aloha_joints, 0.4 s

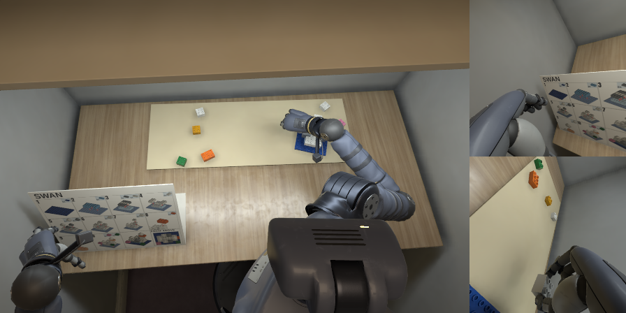R joints -38 32 39 131 47 -57 -47, 355 -467 113, 31 -47 -83, 84 54 1, 15, tips 15 26 124, 16 67 125, 6 45 63, -10 43 56, -22 42 51. L joints 61 64 -35 119 66 -94 41, 503 313 340, 0 0 -100, -100 0 0, 96, tips 15 12 123, 21 -106 124, 4 -106 125, -13 -107 122, -28 -104 102. Torso joints 734. Camera 167 85 1098, 24 -29 -93, -74 -68 2
[1.066, 1.123, -0.606, 2.079, 1.148, -1.647, 0.716, 1.00, 0.015, 0.012, 0.123, 0.021, -0.106, 0.124, 0.004, -0.106, 0.125, -0.013, -0.107, 0.122, -0.028, -0.104, 0.102, -0.667, 0.560, 0.677, 2.291, 0.814, -0.993, -0.816, 0.16, 0.015, 0.026, 0.124, 0.016, 0.067, 0.125, 0.006, 0.045, 0.063, -0.010, 0.043, 0.056, -0.022, 0.042, 0.051, 0.734]

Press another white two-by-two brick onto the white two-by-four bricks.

[1.067, 1.121, -0.607, 2.077, 1.146, -1.647, 0.715, 1.00, 0.015, 0.012, 0.123, 0.021, -0.106, 0.124, 0.004, -0.106, 0.125, -0.013, -0.107, 0.122, -0.028, -0.104, 0.102, -0.897, 0.349, 0.897, 2.358, 1.009, -0.924, -1.046, 0.00, 0.017, 0.047, 0.118, 0.018, 0.047, 0.119, 0.006, 0.045, 0.063, -0.010, 0.043, 0.055, -0.021, 0.041, 0.052, 0.734]
